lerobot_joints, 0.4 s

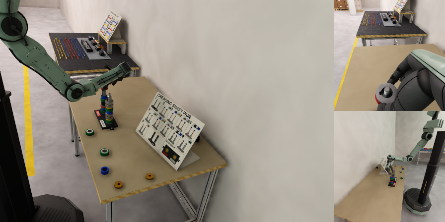R joints -56 29 74 46 -90 -26, 250 573 222, -52 -8 -85, -14 99 0, 26, tips 19 24 149, 19 86 150, 8 53 76, -14 51 68. Torso joints 787. Base. Camera 743 -841 947, -4 86 -51, 98 12 13
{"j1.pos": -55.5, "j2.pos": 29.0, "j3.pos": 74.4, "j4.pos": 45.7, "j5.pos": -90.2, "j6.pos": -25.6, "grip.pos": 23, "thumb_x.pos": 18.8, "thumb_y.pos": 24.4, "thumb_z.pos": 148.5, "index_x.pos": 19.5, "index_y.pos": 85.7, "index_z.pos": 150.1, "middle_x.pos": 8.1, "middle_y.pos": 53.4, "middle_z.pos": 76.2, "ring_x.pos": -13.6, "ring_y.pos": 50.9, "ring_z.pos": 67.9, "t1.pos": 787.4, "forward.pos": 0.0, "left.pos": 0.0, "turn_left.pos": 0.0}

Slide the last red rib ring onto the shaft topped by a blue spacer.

{"j1.pos": -55.6, "j2.pos": 28.5, "j3.pos": 69.7, "j4.pos": 45.8, "j5.pos": -86.4, "j6.pos": -29.3, "grip.pos": 10, "thumb_x.pos": 21.6, "thumb_y.pos": 48.0, "thumb_z.pos": 142.8, "index_x.pos": 22.9, "index_y.pos": 61.6, "index_z.pos": 144.0, "middle_x.pos": 8.1, "middle_y.pos": 53.4, "middle_z.pos": 76.1, "ring_x.pos": -13.6, "ring_y.pos": 50.9, "ring_z.pos": 67.8, "t1.pos": 787.4, "forward.pos": 0.3, "left.pos": 0.0, "turn_left.pos": 0.0}
